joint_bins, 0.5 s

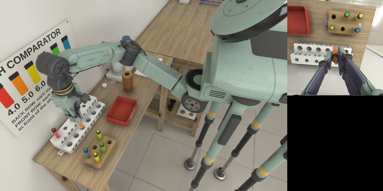R joints 15 111 -70 83 -69 111 -102, 664 262 176, -2 0 -100, 4 100 0, 14. Torso joints 581. Base. Camera 289 616 767, 19 -65 -73, -96 -27 -1

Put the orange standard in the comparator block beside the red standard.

108 120 108 70 103 124 81 0 128 128 128 128
